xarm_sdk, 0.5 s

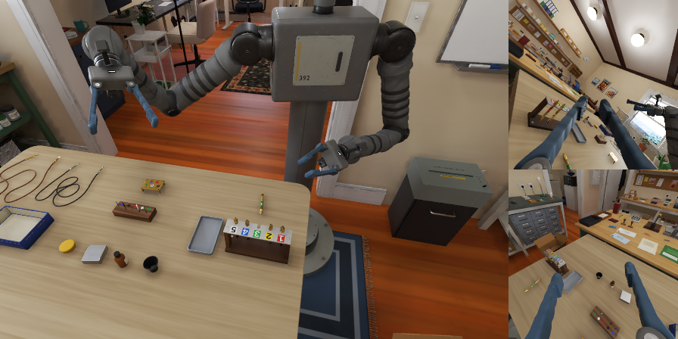R 421 -537 335, 79 36 -49, 51 -83 22, 124. L 422 -73 186, 65 -71 28, -71 -43 56, 24. Camera 981 -220 692, -74 0 -68, 1 100 -1
right.set_servo_cartesian([421.4, -537.0, 335.2, 156.3, -57.5, 51.6])
right.set_gripper_position(850)
left.set_servo_cartesian([422.3, -73.5, 186.3, 63.3, -51.6, 64.1])
left.set_gripper_position(168)

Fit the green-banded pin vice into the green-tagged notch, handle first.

right.set_servo_cartesian([421.3, -537.0, 335.3, 156.2, -57.6, 51.7])
left.set_servo_cartesian([437.9, -97.7, 149.5, 97.8, -52.0, 32.3])
